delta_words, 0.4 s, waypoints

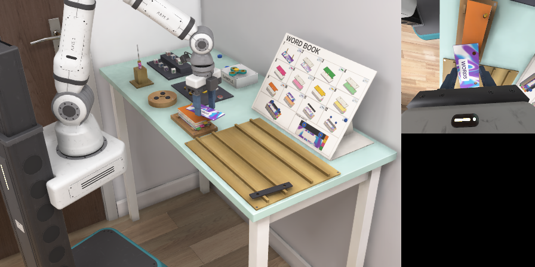R -16 719 1351, 1 100 -1, 70 0 72, 53. Base. Camera 810, -2 51 86, 100 4 0

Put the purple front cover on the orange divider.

R left 38 down 13 away 64 tipaway 1 cw 16 close 1 B500500500
